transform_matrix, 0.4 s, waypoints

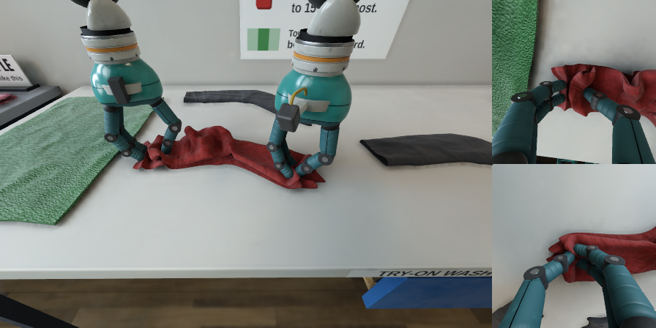R 431 -82 840, 0 0 -100, 50 87 0, 0, tips 0 -7 146, 12 7 147, -12 9 147. L 485 170 839, 1 0 -100, 18 -98 0, 26, tips 0 23 145, 12 -20 147, -12 -20 146. Base. Head 0 40. Camera 193 0 1047, 77 0 -64, 0 -100 0
right matrix: -0.866 0.500 -0.004 0.431 0.500 0.866 0.002 -0.082 0.005 -0.001 -1.000 0.840; gripper: 0.000; thumb: 0.000 -0.007 0.146; index: 0.012 0.007 0.147; middle: -0.012 0.009 0.147
left matrix: 0.984 0.179 0.009 0.485 0.179 -0.984 0.000 0.170 0.008 0.002 -1.000 0.839; gripper: 0.026; thumb: 0.000 0.023 0.145; index: 0.012 -0.020 0.147; middle: -0.012 -0.020 0.146
base: 0.000 0.000 0.000
head: -0.001 0.700

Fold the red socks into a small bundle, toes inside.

right matrix: -0.865 0.502 -0.009 0.431 0.502 0.865 -0.003 -0.083 0.007 -0.007 -1.000 0.836; thumb: 0.000 0.020 0.130; index: 0.012 -0.013 0.137; middle: -0.012 -0.012 0.137
left matrix: 0.984 0.180 0.004 0.485 0.180 -0.984 0.007 0.168 0.005 -0.006 -1.000 0.836; gripper: 0.014; thumb: 0.000 0.018 0.145; index: 0.012 -0.012 0.147; middle: -0.012 -0.013 0.147
